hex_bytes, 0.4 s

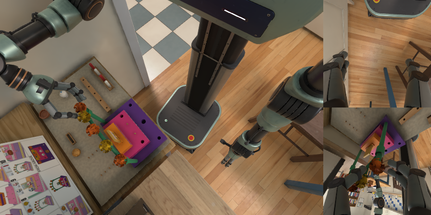R -318 525 177, 55 81 -21, 6 21 98, 48, tips 0 -33 145, 12 31 146, -12 32 147. L 309 968 49, 12 99 -4, 60 -4 80, 126, tips 0 75 145, 12 -74 147, -12 -74 147. Base. Camera 1592, -6 95 30, 100 7 0

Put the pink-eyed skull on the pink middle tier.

9789DF6547389F36DA9F3800800800800800800800800800800800800800800800000800800800800800800800800800800800800
